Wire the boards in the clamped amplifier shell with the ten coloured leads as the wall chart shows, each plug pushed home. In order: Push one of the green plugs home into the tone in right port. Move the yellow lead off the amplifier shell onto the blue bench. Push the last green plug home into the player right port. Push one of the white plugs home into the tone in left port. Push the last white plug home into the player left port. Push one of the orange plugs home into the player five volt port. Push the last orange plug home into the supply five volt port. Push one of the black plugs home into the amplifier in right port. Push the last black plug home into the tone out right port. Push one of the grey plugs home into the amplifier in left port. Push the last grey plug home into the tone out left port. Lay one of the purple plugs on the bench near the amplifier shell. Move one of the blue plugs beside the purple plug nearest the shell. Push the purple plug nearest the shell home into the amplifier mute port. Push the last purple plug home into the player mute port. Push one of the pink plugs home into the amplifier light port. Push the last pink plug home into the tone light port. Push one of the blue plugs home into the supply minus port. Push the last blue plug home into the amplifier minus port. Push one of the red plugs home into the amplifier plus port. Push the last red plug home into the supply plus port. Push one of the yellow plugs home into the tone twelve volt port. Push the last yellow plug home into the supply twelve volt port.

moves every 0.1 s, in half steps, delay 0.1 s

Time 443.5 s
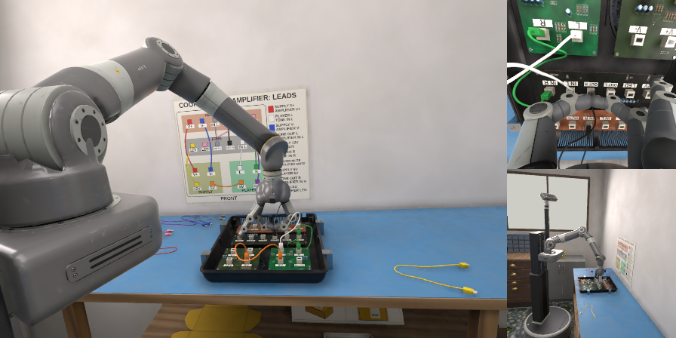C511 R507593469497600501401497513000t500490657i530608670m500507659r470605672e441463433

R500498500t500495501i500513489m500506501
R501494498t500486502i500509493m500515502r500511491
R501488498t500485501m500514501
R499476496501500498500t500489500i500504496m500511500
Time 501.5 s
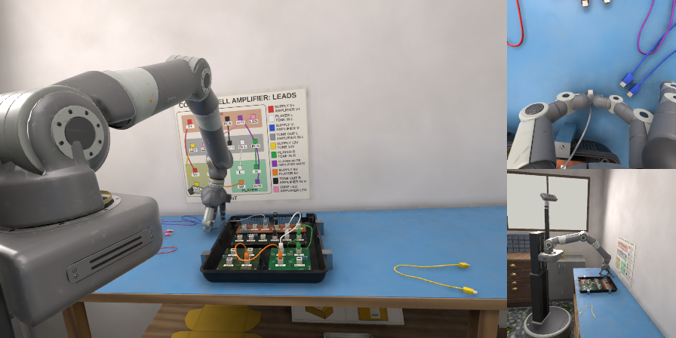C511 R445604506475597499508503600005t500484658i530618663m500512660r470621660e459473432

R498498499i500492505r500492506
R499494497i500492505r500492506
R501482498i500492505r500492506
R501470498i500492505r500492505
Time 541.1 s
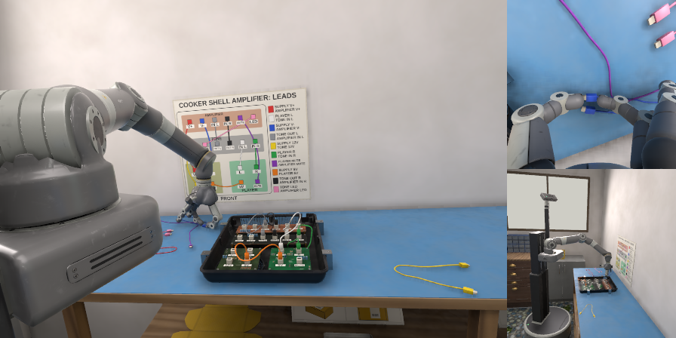C511 R438605520490599506415488552021t500475658i530617664m500519661r470616664e412486438

Rr500494504
Rr500498501
Ri500498501r500498501
Ri500497502
hold
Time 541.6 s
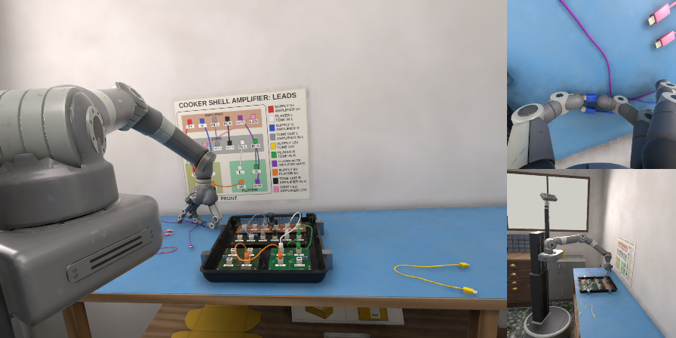C511 R438605520490599506415488552021t500475658i530612667m500519661r470611667e412486437

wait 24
Rm500495498
hold
hold
R500500500t500503499
R500496500m500495498
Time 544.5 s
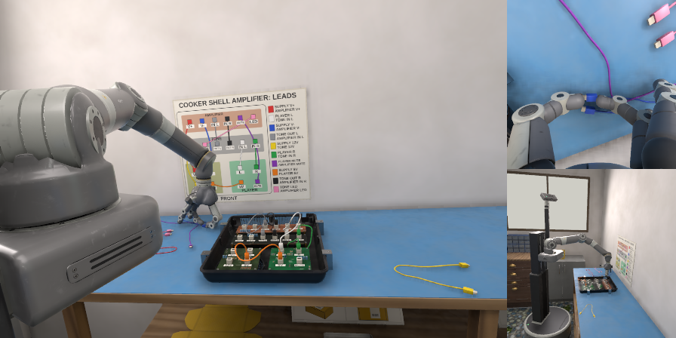C511 R438605520490599506415488552018t500476657i530610668m500517660r470610668e412486438

R500488500
R500480500
R500478500t500504499m500495498
R502484501
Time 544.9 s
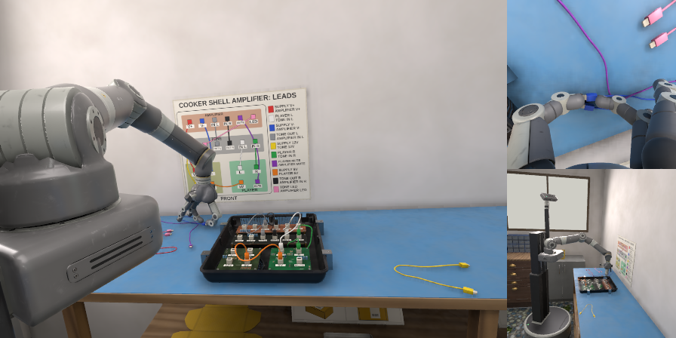C511 R438602520490599506415488552017t500476658i530610668m500517659r470610668e412484437

R503492499
hold
hold
hold
R493494495500502500500
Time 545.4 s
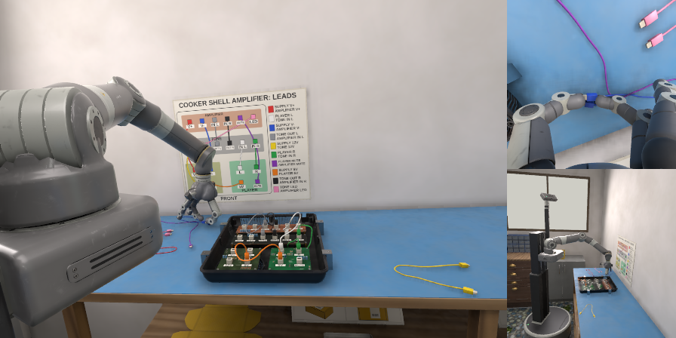C511 R438601520490599506415488552017t500477658i530610668m500517660r470610668e411483437

R484488490500504500500
R475484481500512500500i500499500r500499501
R466484469500522500500i500499501
R460484458500534500500i500499501
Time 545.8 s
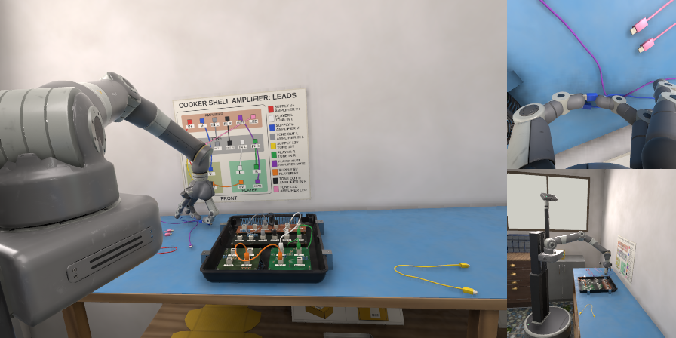C511 R435599517490599507418488556016t500477658i530610668m500517660r470610668e408479435

R455488448500546500500r500499501
R455496440500558500500
R459504435498564499500
R469508432498566499500
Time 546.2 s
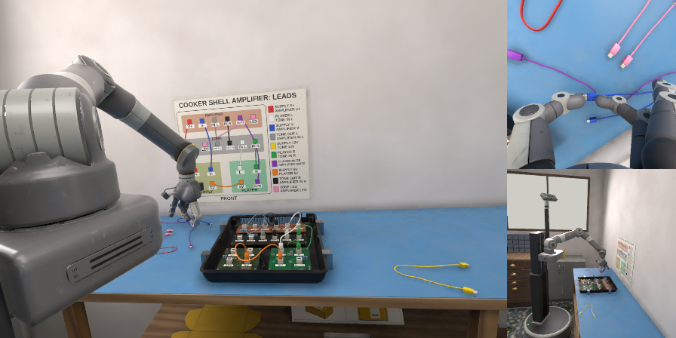C511 R425596506492599511442487581016t500477658i530609669m500517660r470610669e395469428

R476512430498566499500
R481518434498560499500
R487520440498552499500
R492520455498540499500
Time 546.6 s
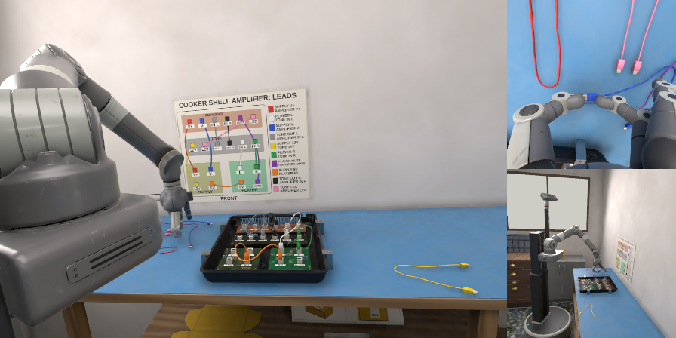C511 R420599493497599512483487598016t500477658i530609669m500517660r470609669e383465420

R494520468498528499500
R496520482498514499500
R498516493500504500500
R500510500
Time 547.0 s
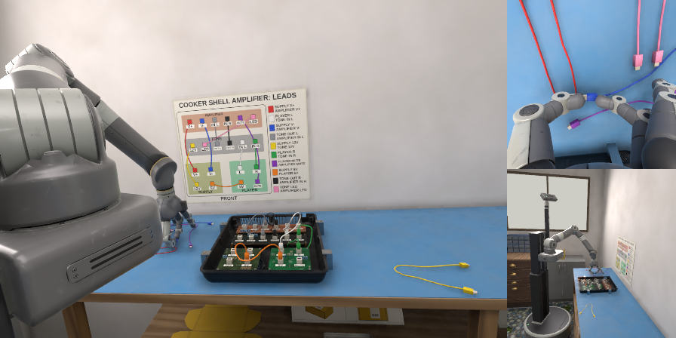C511 R418604484501599512512488599016t500477658i530609669m500517660r470609669e378465418

R500506500500500500500
R500504500
hold
hold
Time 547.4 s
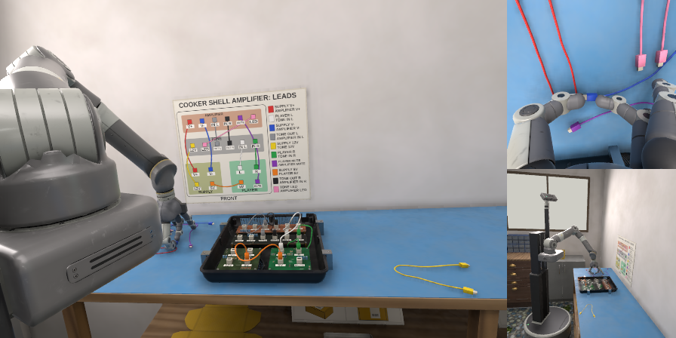C511 R418605484501599512512488598017t500477658i530609669m500517660r470609669e378466418

R500500500
hold
hold
hold
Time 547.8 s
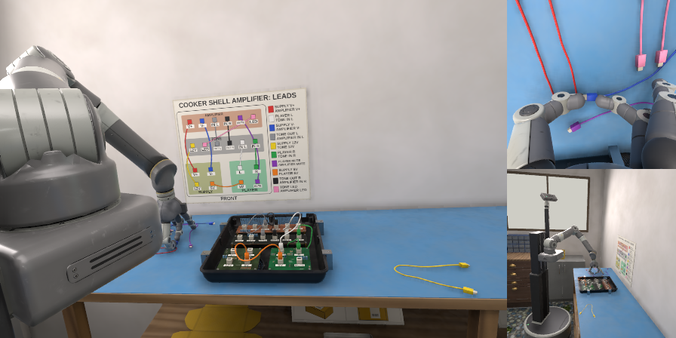C511 R418605484501599512512488599017t500477658i530609669m500517660r470609669e378466418

hold
Rt500501499i500504497m500498499r500504497
Rt500498500i500511491m500504500r500511492
Rt500496500i500513490m500508500r500513490
Rt500495500i500512490m500509500r500512490
Rm500506500r500507494
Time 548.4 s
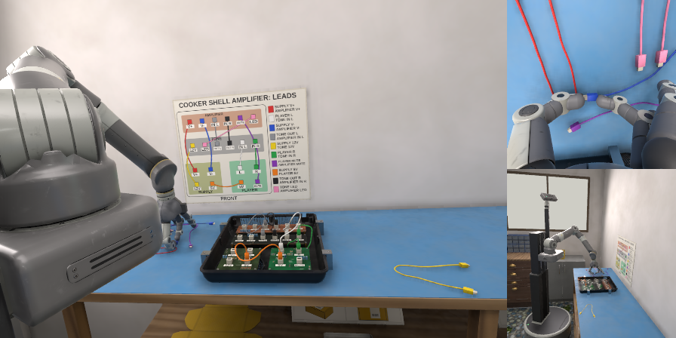C511 R418605484501599512512488599020t500476658i530618663m500520660r470618663e378466418

Rt500496500m500502500
hold
hold
Rt500498501
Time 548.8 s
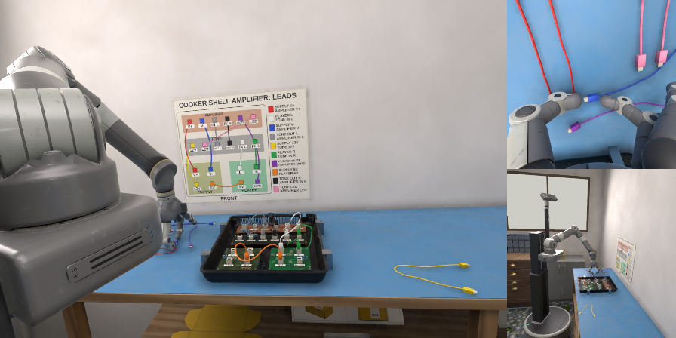C511 R418605484501599512512488599030t500472657i530624657m500525660r470625657e378466418

hold
R500494500
R501486498t500500501
R501476498t500501501
R500470500t500502500
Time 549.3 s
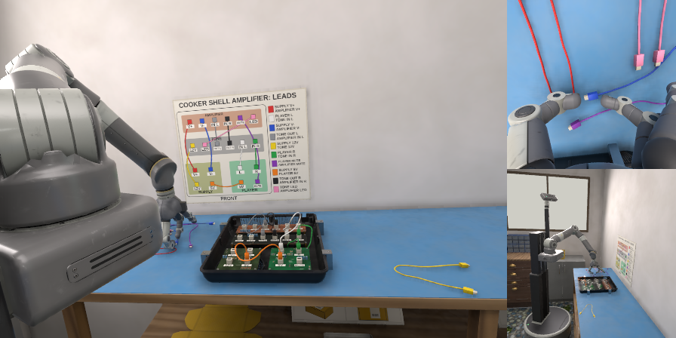C511 R418603484501599512512488599031t500471658i530624657m500525660r470625657e378465418

R500474500
R500482500
hold
hold
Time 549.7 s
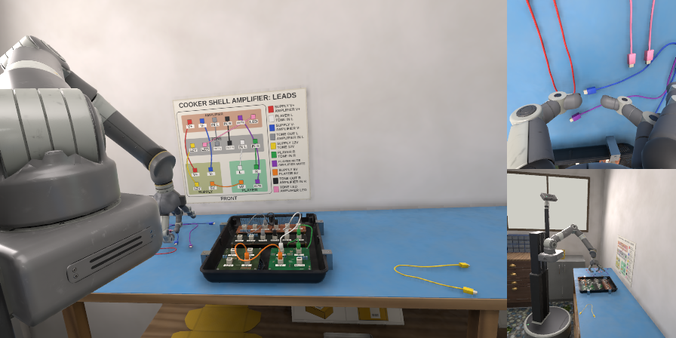C511 R418598484501599512512488598030t500472658i530624657m500525660r470625657e378461416

R502500501
hold
hold
hold
R503500499501494503500t500505500m500495500
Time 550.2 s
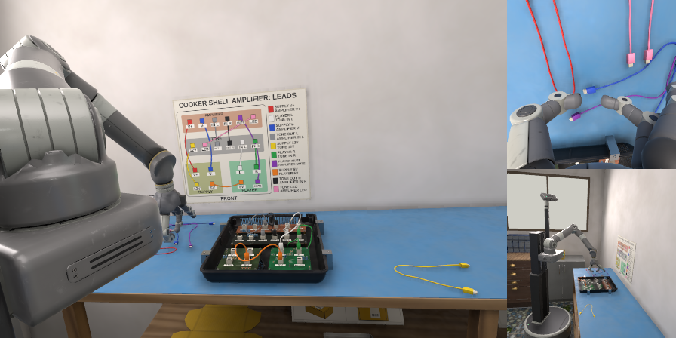C511 R418598484501599512512488599029t500472658i530624657m500525660r470625657e378461416

R505498498500486506500
R511496498500474511500
R516498497501462515500t500503500m500495500
R520498498497452520500t500503500
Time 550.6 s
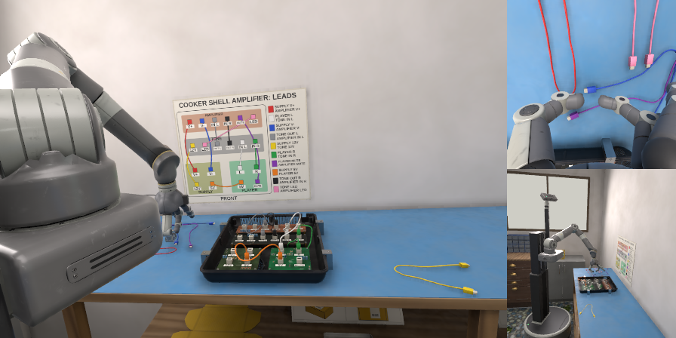C511 R419598483496599512501488599021t500476658i530624657m500521660r470625657e383459418

R522496497496444524500
R524496498493438525500t500499499m500499500
R524496498489438524500t500501499i500498502m500496499r500497502
R523496500486438523500t500502500i500500501m500499500r500499500
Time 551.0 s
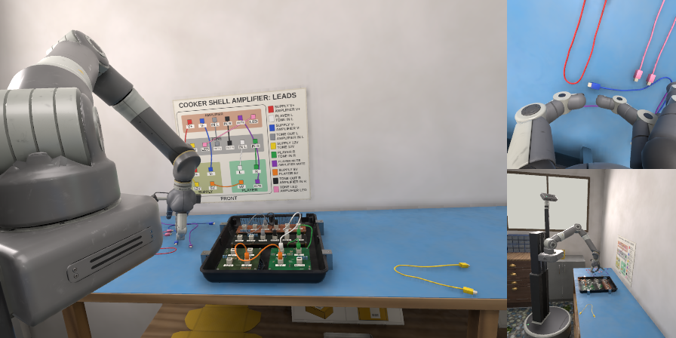C511 R423597483476597503462488592015t500479658i530625657m500517660r470625657e399458425

R523496502484438522500t500501499i500499501m500498499r500499500
R522498499483438519500t500502500i500501499m500501501r500502498
R522498499480438516500r500502499
R519498500478440514500i500501499r500501500
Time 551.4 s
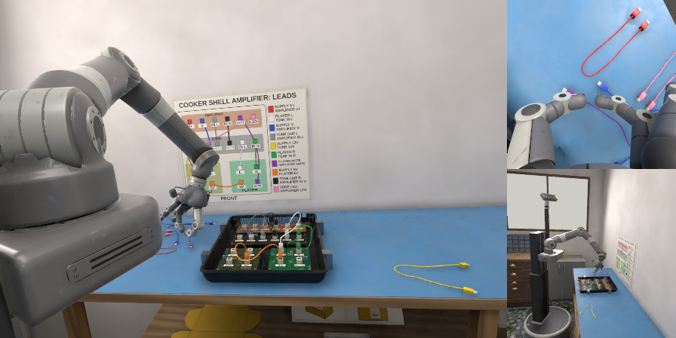C511 R428596482466591478425488565013t500480657i530624658m500515659r470623657e414468433

R519498500477442511500m500501500
R517502500481450506500t500501500r500499501
R513504498484458503500
R507506498487470502500
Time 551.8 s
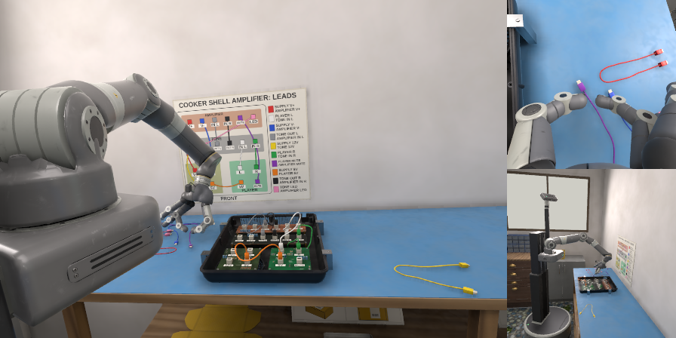C511 R432595482475583450405488528013t500480658i530625657m500517660r470625657e422483438

R504506499491482501500
R503506499496492501500
R500504500
R498504499500500500500
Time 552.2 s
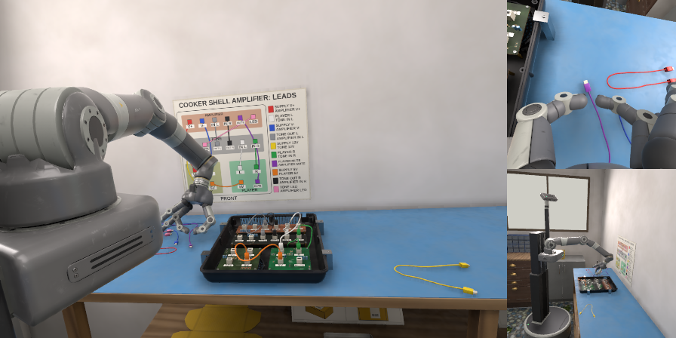C511 R434597481483579441402489513012t500481658i530625657m500517660r470624657e424492440

hold
hold
hold
R499500496500492500500
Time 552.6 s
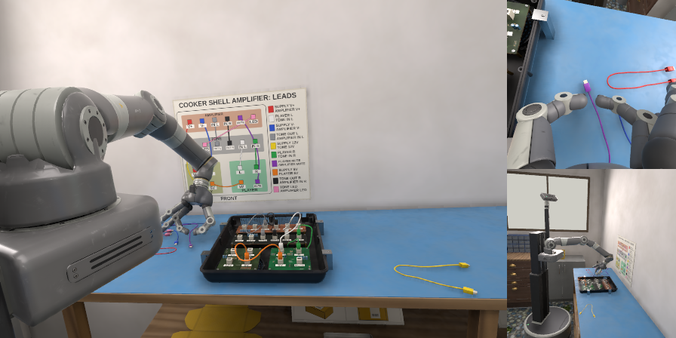C511 R433597481483579441402489513012t500481658i530625657m500517660r470624657e423492440

R499502491500482500500
R495506485500474500500
R495512483500468500500
R497516484500470500500
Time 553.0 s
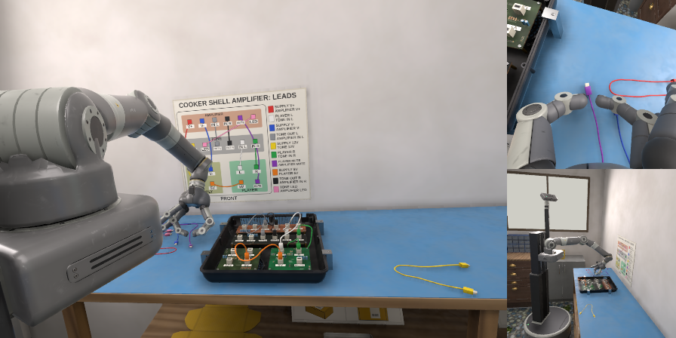C511 R433598479492579439401488498012t500481658i530625657m500517660r470624657e419492439

R499518485501476498500
R500518487501486498500
R501518492
R502518494
